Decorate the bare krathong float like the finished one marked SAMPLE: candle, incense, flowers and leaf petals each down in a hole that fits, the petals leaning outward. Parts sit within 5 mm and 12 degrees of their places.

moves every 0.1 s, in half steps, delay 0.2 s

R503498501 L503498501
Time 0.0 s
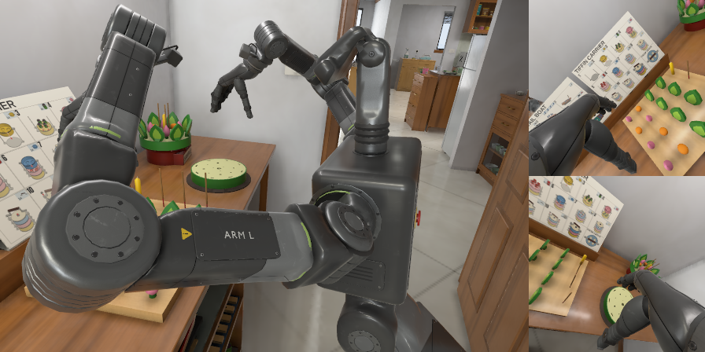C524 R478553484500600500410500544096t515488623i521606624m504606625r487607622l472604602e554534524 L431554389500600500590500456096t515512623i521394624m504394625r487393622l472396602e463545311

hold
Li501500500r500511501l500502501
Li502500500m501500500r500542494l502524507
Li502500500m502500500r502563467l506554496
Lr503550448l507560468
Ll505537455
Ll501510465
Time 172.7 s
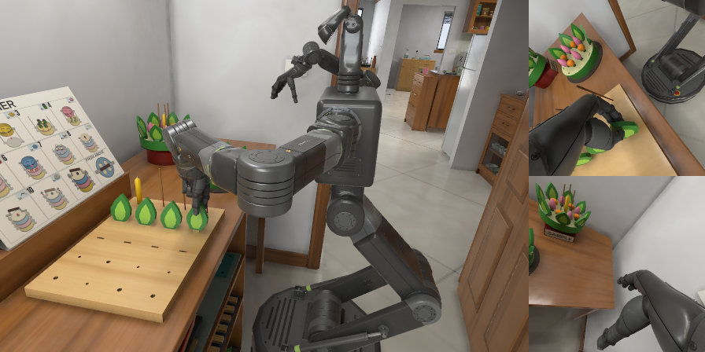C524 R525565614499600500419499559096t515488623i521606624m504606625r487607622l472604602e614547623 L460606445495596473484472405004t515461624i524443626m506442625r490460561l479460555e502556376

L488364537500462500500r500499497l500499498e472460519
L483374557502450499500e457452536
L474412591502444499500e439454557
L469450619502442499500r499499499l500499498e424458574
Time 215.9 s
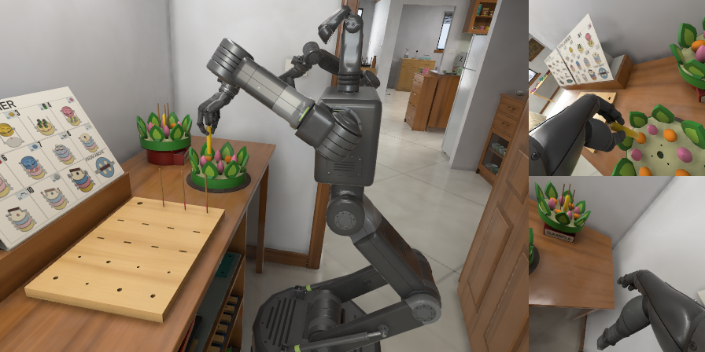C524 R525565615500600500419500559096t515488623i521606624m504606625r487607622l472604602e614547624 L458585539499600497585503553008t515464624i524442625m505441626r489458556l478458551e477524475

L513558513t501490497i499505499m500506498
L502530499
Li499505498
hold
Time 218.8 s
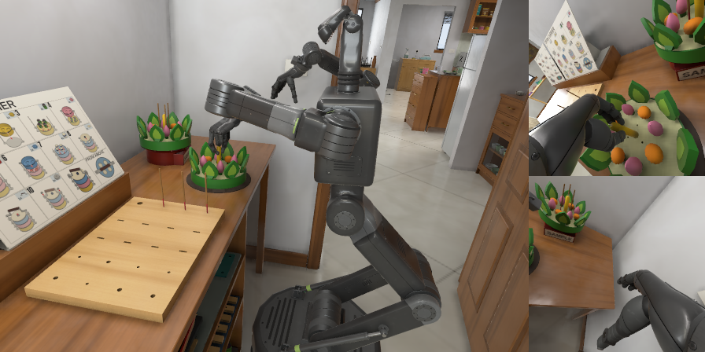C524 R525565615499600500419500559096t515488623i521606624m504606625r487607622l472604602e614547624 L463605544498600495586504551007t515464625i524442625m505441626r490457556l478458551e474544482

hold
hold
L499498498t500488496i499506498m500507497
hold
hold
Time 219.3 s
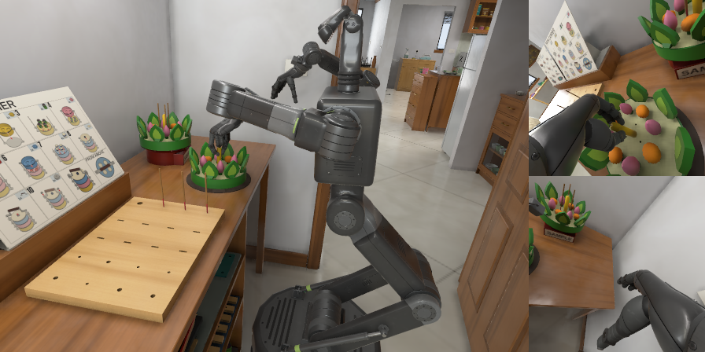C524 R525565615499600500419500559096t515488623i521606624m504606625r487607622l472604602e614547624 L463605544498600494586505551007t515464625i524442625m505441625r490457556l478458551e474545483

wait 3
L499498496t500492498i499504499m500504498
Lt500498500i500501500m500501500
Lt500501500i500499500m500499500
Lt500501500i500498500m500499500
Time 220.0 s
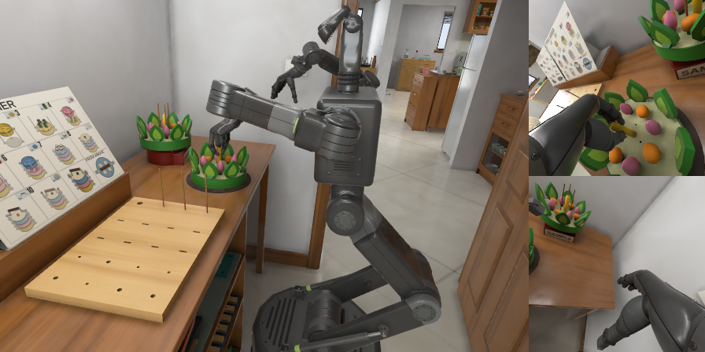C524 R525565615500600500419500559096t515488623i521606624m504606625r487607622l472604602e614547624 L463605544498600494586505550008t515465625i524442625m506441626r490457556l478458551e474545483

Lt500502500i500498500m500498500
Lt500502500i500497500m500498500
Lt500506500i500495500m500494500r500501502l500501501
L501494497m500496499r500500504l501502505
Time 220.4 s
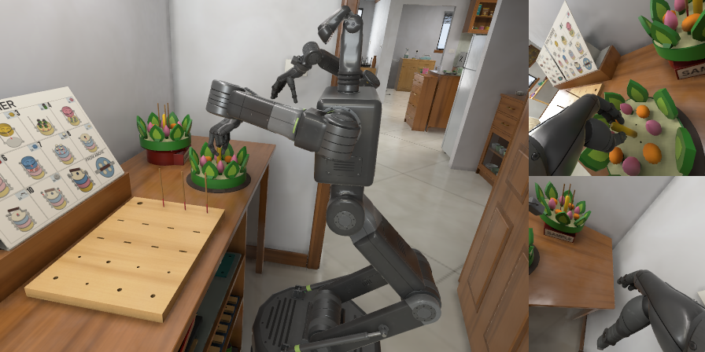C524 R525565615500600500419500559096t515488623i521606624m504606625r487607622l472604602e614547624 L463605544498600494586505551014t515467625i524438625m506438626r490457556l478458551e474545483

L501476497r500501504l500501503
L501456497m501500500l501502503
L500442493i499500500r500503504l501502503
L501442490r500502504
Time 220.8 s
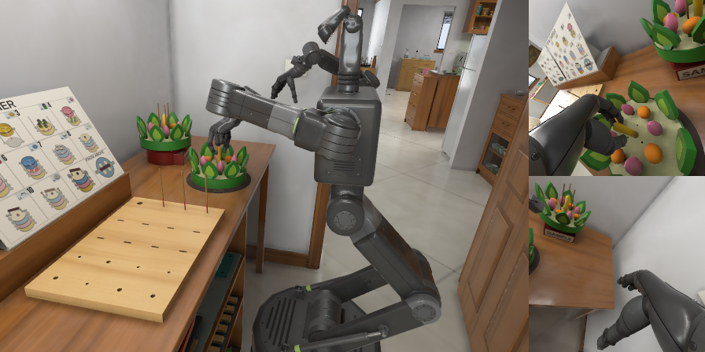C524 R525565615500600500419500559096t515488623i521606624m504606625r487607622l472604602e614547624 L463600544498600494586505551022t515472625i524435625m506435625r490458561l478461555e474543482

L499460491
Lr500500502l500500501
Lr500500502l500500501
hold
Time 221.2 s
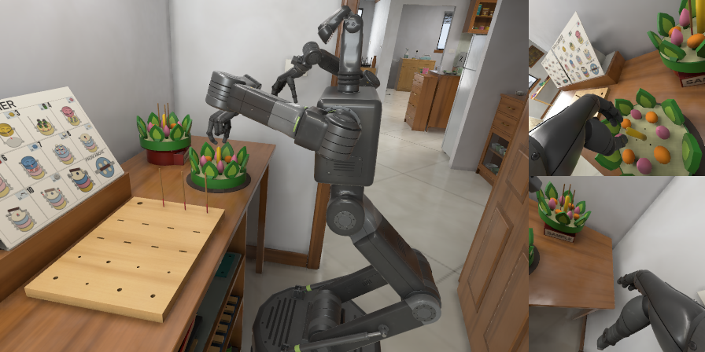C524 R525565615500600500419500559096t515488623i521606624m504606625r487607622l472604602e614547624 L463593543498600494586505551022t515472625i523435625m507435625r490460565l479462558e474539481

Ll500499501
Lt500501500i500498501
Lt499509501i499488502m499508494
Lt499523501i497474502m498519477
Lt501532500i496467499m499520461
Lt501529498i496474497m499511460
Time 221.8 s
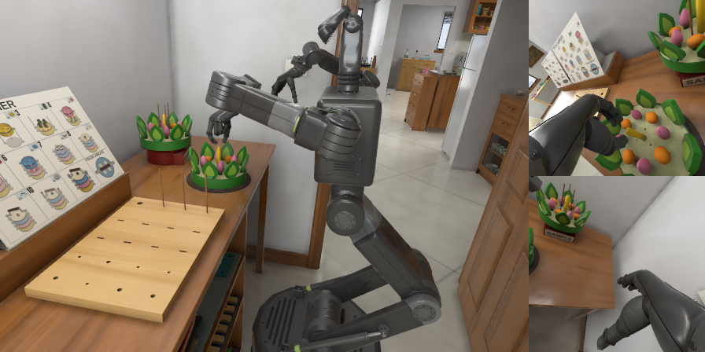C524 R525565615500600500419500559096t515488623i521606624m504606625r487607622l472604602e614547624 L463594543498600494586505551028t514477626i523427627m506440621r490460566l478461559e474539481

Lt501519497i497485496m501502475
Li495494498m501500489
Lm501500496
hold
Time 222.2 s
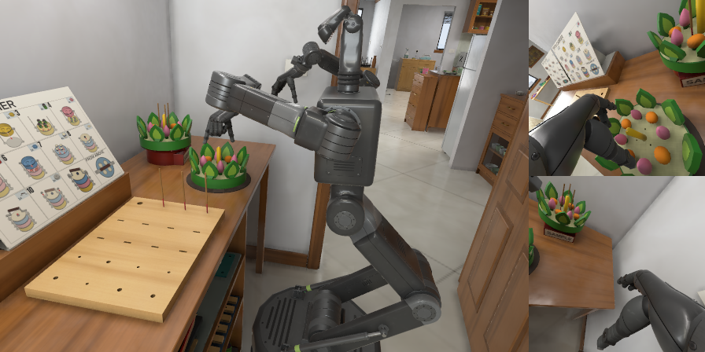C524 R525565615500600500419500559096t515488623i521606624m504606625r487607622l472604602e614547624 L463594543498600494586505551068t515510624i519397625m505456577r490460566l478461559e474539481

hold
hold
hold
hold
L501498497
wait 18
L499488477500504500500t500494501i500508502
L500478452500512500500t500488501i500514502e485474452
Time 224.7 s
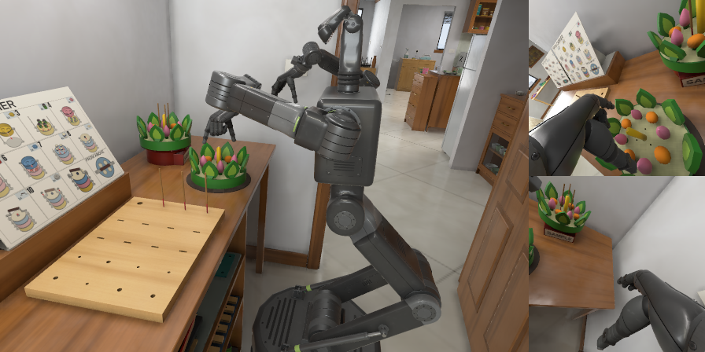C524 R525565615500600500419500559096t515488623i521606624m504606625r487607622l472604602e614547624 L463594543498600494586505551072t515512623i515394624m506456574r490460566l478461559e474539481

L496478426502530499500t500486500i500516497e479458413
L497486413502546499500t500488496i500512493
L498492403502558499500t499489490i500511486
L500496402502564499500t500488484i501511486
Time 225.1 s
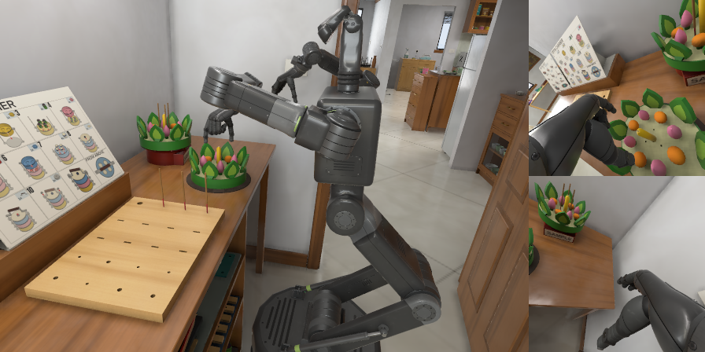C524 R525565615499600500419500559096t515488623i521606624m504606625r487607622l472604602e614546624 L462590530497600495594504534047t516497623i515413622m506456574r490460566l478461559e470532465

L500496402502566499500t500490486i501510490
L500498402502566499500t501489492i501510496e511508332
L497498401502566499500t501490497i501510499e528520325
L497498401502566499500t501489499i501511500e548530322
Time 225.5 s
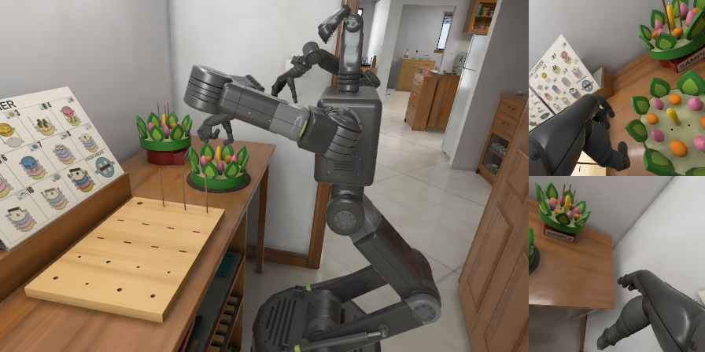C524 R525565614500600500419500559096t515488623i521606624m504606625r487607622l472604602e614546623 L462590511496600498599504489026t516482607i516427608m506456574r490460566l478461559e468533433

L497498401502566499500t501492500i501505500e567540326
L497500401502566499500t501494500i501504500e586544340
L497502401501564497500t500495500i500502500
L497502401501562497500t499504499i500503499
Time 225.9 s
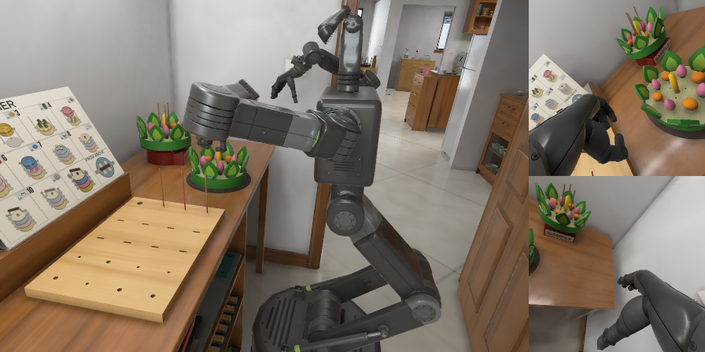C524 R525565614499600500419500559096t515488623i521606624m504606625r487607622l472604602e614547623 L462590494496600501587504451011t517472607i518436608m506456574r490460566l478461559e481540398

L496504404501558497500t500503500i500501500
L495508412502550499500t501499500
L494516432500532500500t501497499i501502499m500500499r500499499
L496520455500516500500t500499500i499500500m499500500r500499500
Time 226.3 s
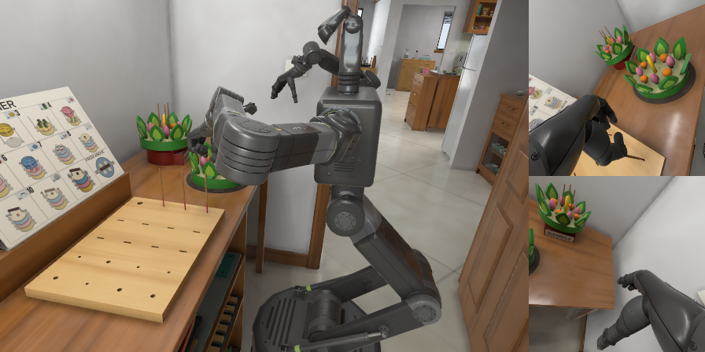C524 R525565614499600500419499559096t515488623i521606624m504606625r487607622l472604602e614547623 L461591473498600503557503418009t517472606i518438608m506456574r490460566l478461559e500549377

L497516478t500499500i500501500m500500501
Lt500497499i500503499m500500499r500500499l501500499
Lt500498500i500499500m500500501r500500501l501500500
Lm500500501r500500501
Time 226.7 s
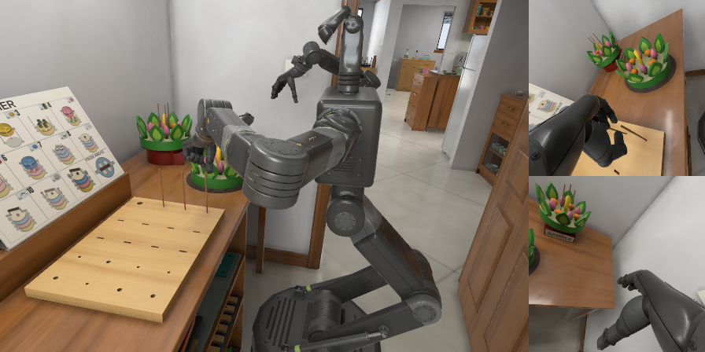C524 R525565614499600500419499559096t515488623i521606624m504606625r487607622l472604602e614547623 L461594467499600503551504414007t518469606i518439608m506457574r490459566l478461559e505552374

Lm500500501r500500501l500500501
hold
hold
L497500502
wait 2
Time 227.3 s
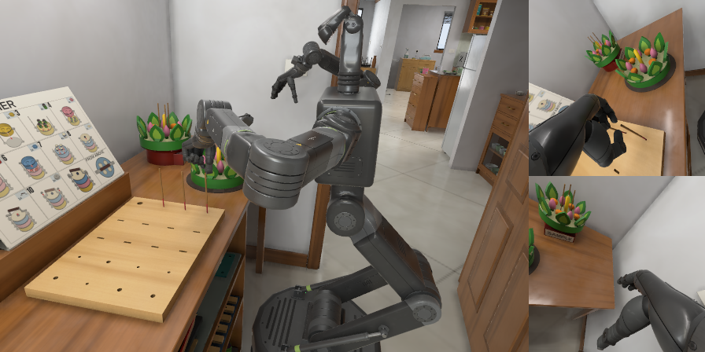C524 R525565614499600500419499559096t515488623i521606624m504606625r487607622l472604602e614547623 L461594467499600503551503414006t518468606i518438607m506457575r490460566l479461560e505552374

hold
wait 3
L501508504500502500500
L503518508
L502526506
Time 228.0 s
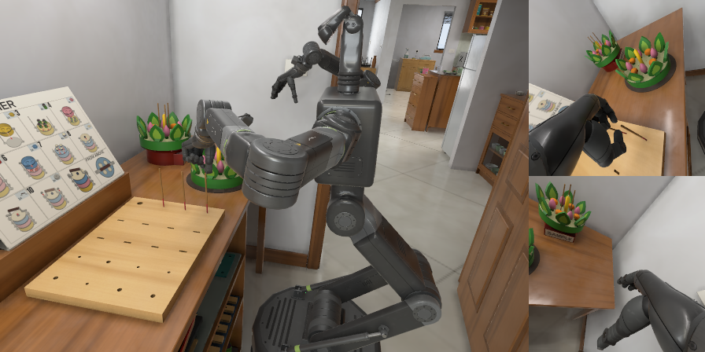C524 R525565614499600500419499559096t515488623i521606624m504606625r487607622l472604602e614547623 L461595468499600503551503414006t518468606i518438607m506457575r490460566l479461560e505552374

L499528503
L497524499
L497520499
L497514499
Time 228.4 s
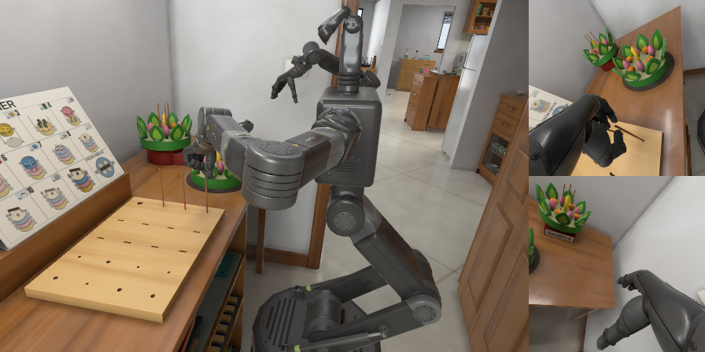C524 R525565614499600500419499559096t515488623i521606624m504606625r487607622l472604602e614547623 L461600468499600503551503414006t518468606i518438607m506457575r490460566l479461560e504553374

L498508501
L498504501
hold
hold
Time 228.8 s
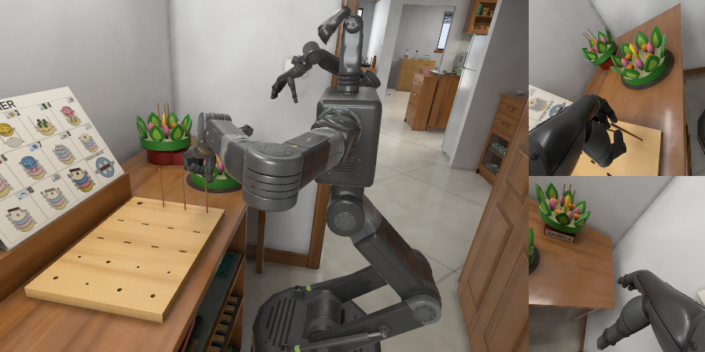C524 R525565614499600500419499559096t515488623i521606624m504606625r487607622l472604602e614547623 L461602469499600503551503414006t518468606i518438607m506457575r490460566l479461560e504554374

Lt500498500i500502500
Lt500495500i500504500
Li500505500
Li501505500
Li501505500
Li501505500
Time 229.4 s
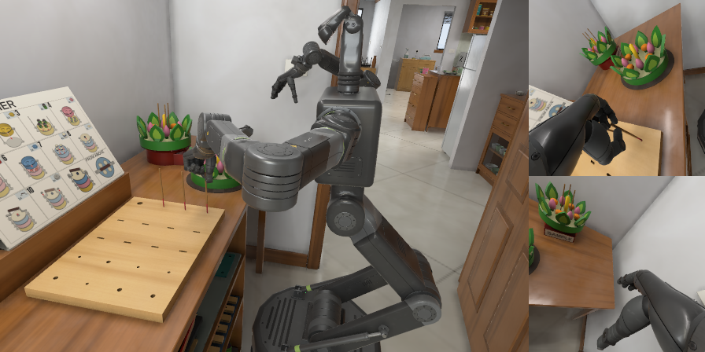C524 R525565614499600500419499559096t515488623i521606624m504606625r487607622l472604602e614547623 L461602469499600503551503414000t518463606i518442608m506457575r490460566l479461560e504554374

Lt500499500i500505500
Lt500501499i500501499
Lt500498498i500502498m500500498r500500498l500500499
Lt501495497i501504497m500500497r500500497l501500497
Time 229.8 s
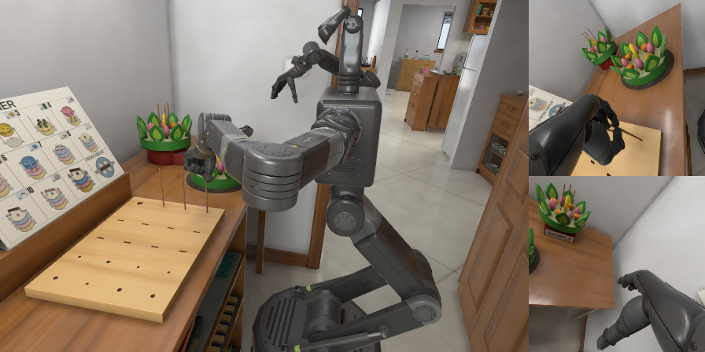C524 R525565614499600500419499559096t515488623i521606624m504606625r487607622l472604602e614547623 L461602469499600503551503414000t517463606i519446608m506457574r490460566l479461560e504554374

Lt501494497i501505497m500500497r500500497
Lt501494497i501506497m500500497r500500497l501500497
Lm500500497r500500497
Lm500500497r500500497l500500498
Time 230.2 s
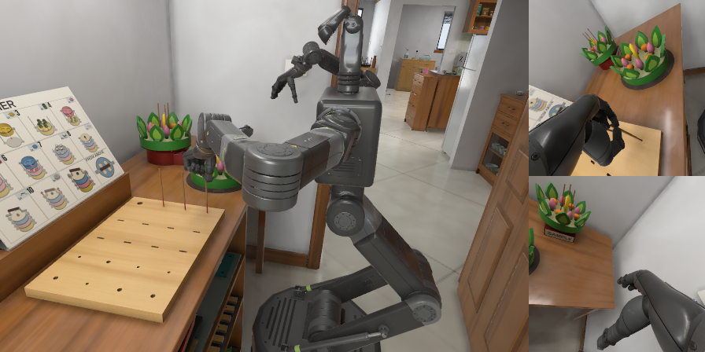C524 R525565614499600500419499559096t515488623i521606624m504606625r487607622l472604602e614547623 L461602469499600503551503414000t518462605i519447607m506457571r490460563l479461557e504554374

Lm500500497r500500497l500500498
Lm500500497l500499498
L501500497504500502500m500500497r500499497l500499498
L505498489509500506500
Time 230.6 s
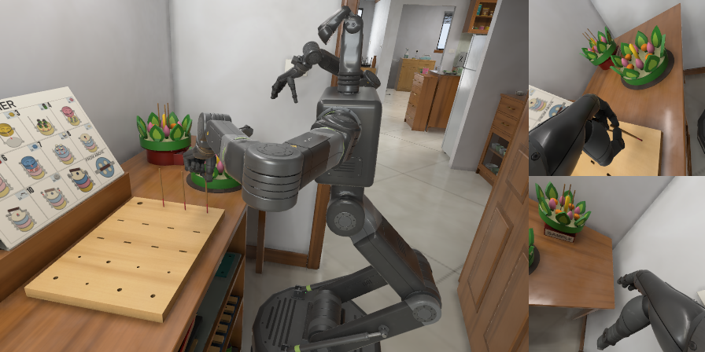C524 R525565614499600500419499559096t515488623i521606624m504606625r487607622l472604602e614547623 L461602469498600503551503414000t518463605i519447607m506456567r490460559l479460554e504554374

L507494488509500506500m500500497r500499498l500499498
L504486492
L499472498
L498454501m500499499r499499499l500499499
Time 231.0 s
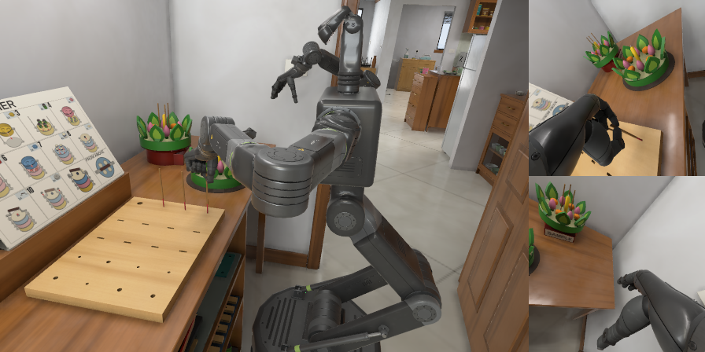C524 R525565614499600500419499559096t515488623i521606624m504606625r487607622l472604602e614547623 L462600467495600508551509414000t518463605i519447607m507456564r490459557l478459552e509555372

L498436511
L499420527e469470515
L500416550e452458532
L500420572e434446549
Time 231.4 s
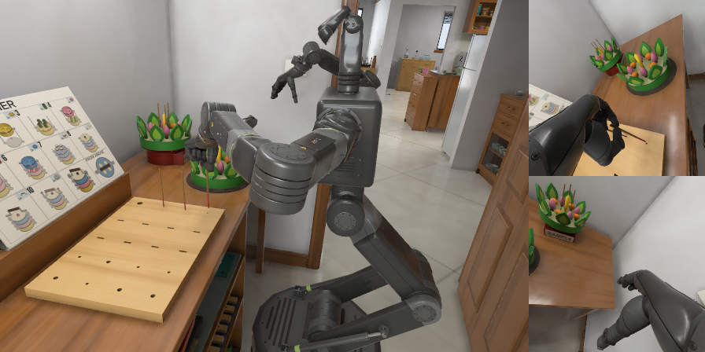C524 R525565614499600500419499559096t515488623i521606624m504606625r487607622l472604602e614546623 L462586470495600508551509414000t518463605i519447607m507456563r490458556l478458551e506552373

L500434587
L500440594
L502446597
L503448599
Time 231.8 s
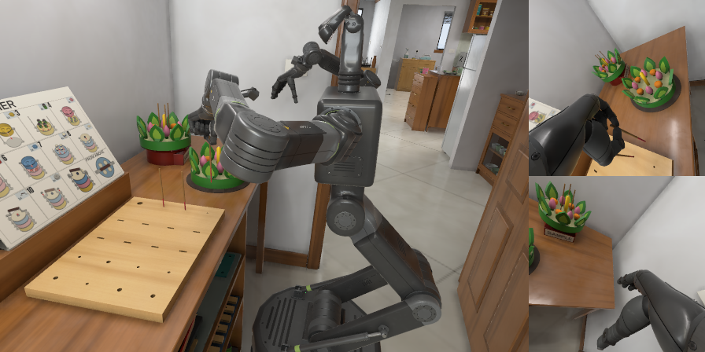C524 R525565614500600500419500559096t515488623i521606624m504606625r487607622l472604602e615546623 L463573488496600507551509414000t518463605i519447607m507455563r490458556l478458551e492541385

L503448599e446442589
L502448597
L502448597
L504450596
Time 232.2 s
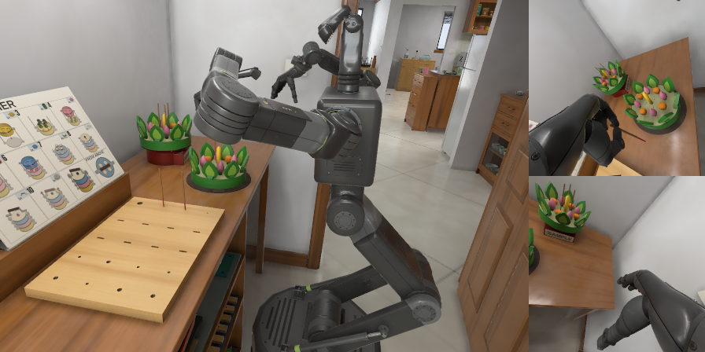C524 R525565614500600500419499559096t515488623i521606624m504606625r487607622l472604602e615546623 L463563508496600507551508414000t518463605i519447607m507455563r490458556l478458551e481530403

L504448596e480450593
L504448596
L502462597
L503482599
